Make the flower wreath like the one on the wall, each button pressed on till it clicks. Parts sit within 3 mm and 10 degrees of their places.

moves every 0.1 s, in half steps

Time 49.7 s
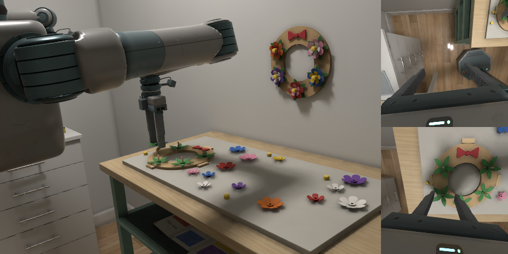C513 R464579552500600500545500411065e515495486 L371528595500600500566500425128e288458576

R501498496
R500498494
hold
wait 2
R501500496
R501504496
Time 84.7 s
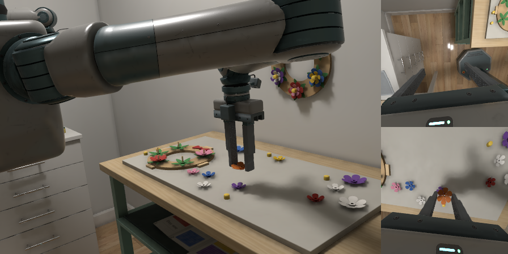C513 R523575470500600499560499420045e539490389 L371528595500600500566500425128e288458577

R437498638502500501496
R439498638502500501509
R439498638502500501497
R439500638e495498660
R439498638e485496659
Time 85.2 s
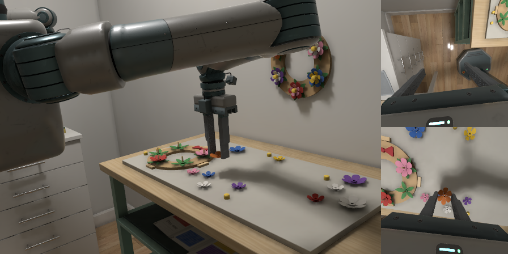C513 R511575498500600499560499420043e542489421 L371528595500600500566500425128e288458577

R439498638502500501496e475494658
R440498636502500499509e469502649
R440498636502500499497e462508645
R438498636e455510641
R440500636e447512639
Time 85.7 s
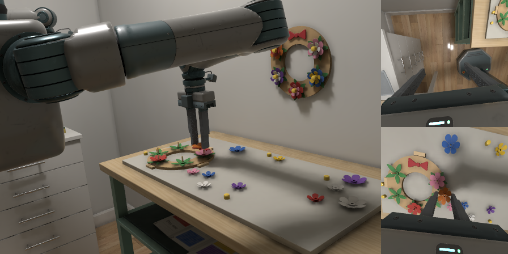C513 R499575525500600499560499420041e536489451 L371528595500600500566500425128e288458577

R440498636502500501496e437508638
R440498636502500501509
R440498636502500501497
R441500631502498499496
R447506620502500499509
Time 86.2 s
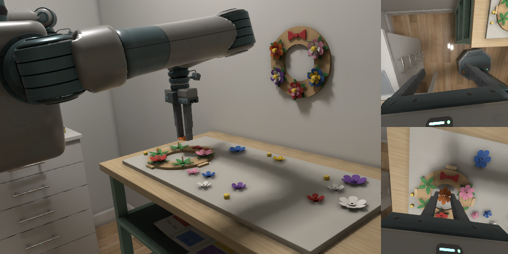C513 R487575552500600499560499420038e522491477 L371528595500600500566500425128e288458576

R459516594502500499497
R472522565
R486518533
R494512513502500501496
R499504502502500501509
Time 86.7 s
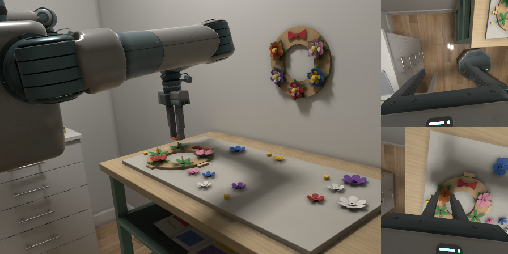C513 R481579566500600500560500420037e513495488 L371528595500600500566500425128e288458576

R499500498500500500509
R499498498
hold
hold
hold
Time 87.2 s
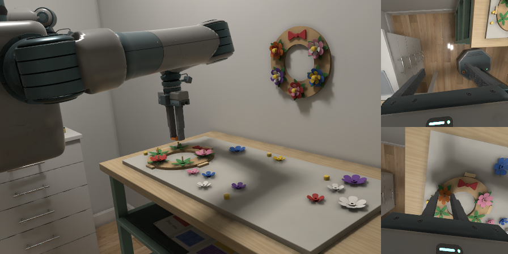C513 R481579566500600500560500420037e513495488 L371528595500600500566500425128e288458576

R501500496
R501504496
R501508496
R501510498
R501512498
R501512498
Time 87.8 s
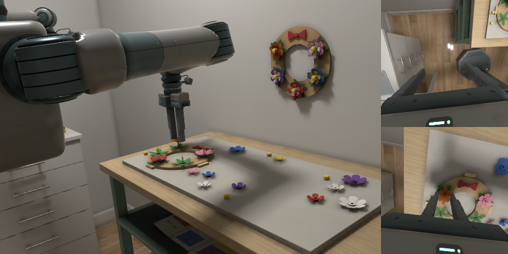C513 R481580566500600500560500420038e513496488 L371528595500600500566500425128e288458576

hold
R501510498502500501509
R501508498502500501509
R501500498502500501509
R499498498500500500509
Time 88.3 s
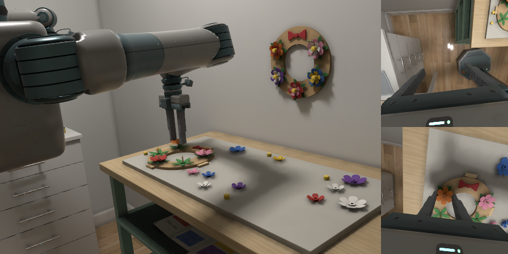C513 R482582566500600500560500420049e513497488 L371528595500600500566500425128e288458576

R499498498500500500509
R499498498500500500509
hold
R501498498500500500509
hold
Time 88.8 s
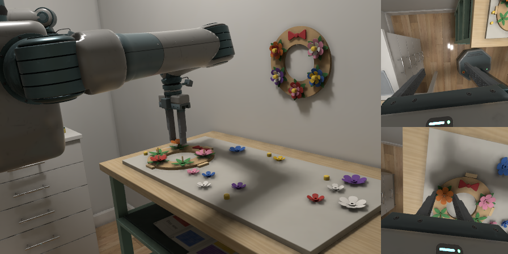C513 R482582566500600500560500420053e513497488 L371528595500600500566500425128e288458576

hold
hold
R499504498
R499512498502500501509
R499518498
R501518496
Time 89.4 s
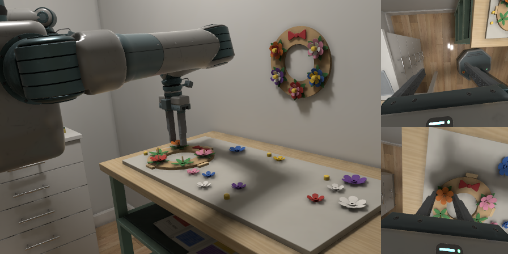C513 R481584566500600500560500420054e513498488 L371528595500600500566500425128e288458576

hold
R501504496501500498510
R499500498501500498509
hold
R499498498
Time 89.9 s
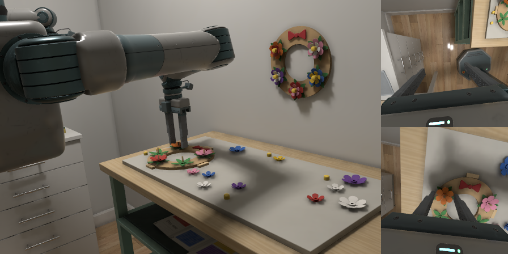C513 R481585566500600500560500420063e513499488 L371528595500600500566500425128e288458576

hold
hold
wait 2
R501482498
R506464495
R531448487500506500500
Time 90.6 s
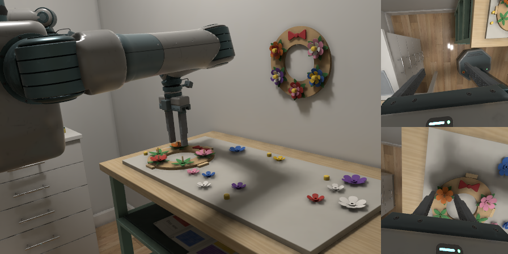C513 R482582566501600500560500420063e513498488 L371528595500600500566500425128e288458576

R563442473500514500500
R600456461499522502500
R623472452499528502500
R635488447499532502500e550490434
R640496446500532500500e548498433
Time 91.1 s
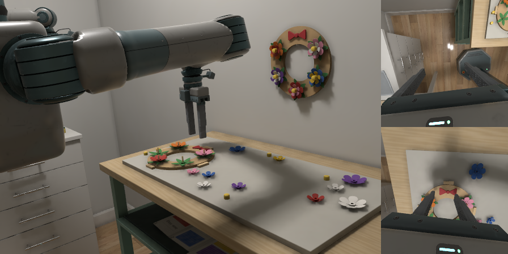C513 R502576558500600500547500412063e521494478 L371528595500600500566500425128e288458576

R642498447501534498500e543498436
R640500446501532498500
R631514448501532498500
R615528453500528500500
R581542466500522500500
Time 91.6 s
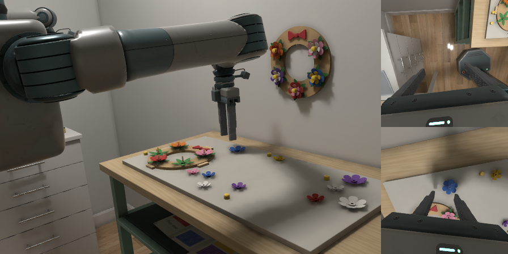C513 R528579549500600500527500404063e529495466 L371528595500600500566500425128e288458577

R551546478500514500500
R522534488501508498500
R508518494
hold
hold
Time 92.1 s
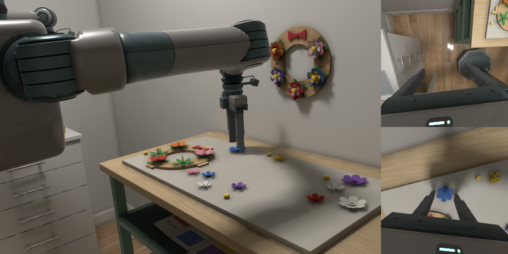C513 R532584548500600500522500402063e531499464 L371528595500600500566500425128e288458577

hold
R501508498
R501518498500502500497
R501528498
R501530498500502500497
R499522496
